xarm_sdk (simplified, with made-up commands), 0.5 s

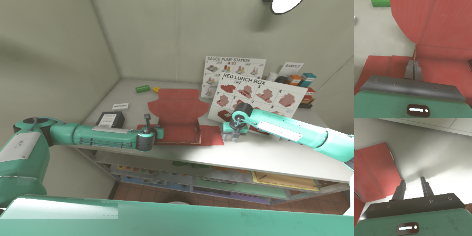R 515 -272 21, -1 -4 -100, -7 -100 4, 42. L 562 141 46, 82 -6 -57, -8 -100 -1, 2. Base. Head 3 47. Camera 133 5 598, 68 4 -74, 5 -100 0
right.set_servo_cartesian([514.5, -272.2, 21.4, 177.5, 0.3, -3.9])
right.set_gripper_position(323)
left.set_servo_cartesian([562.0, 141.0, 46.2, -179.4, -55.4, -4.9])
left.set_gripper_position(15)
base.move(0.0, 0.0, 0.0)
head.move(3.1, 47.3)

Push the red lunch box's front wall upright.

right.set_servo_cartesian([514.2, -271.7, 8.1, 177.4, 0.1, -3.9])
left.set_servo_cartesian([561.7, 139.3, 36.4, -179.4, -57.0, -4.2])
left.set_gripper_position(0)
base.move(0.0, -0.1, 0.0)
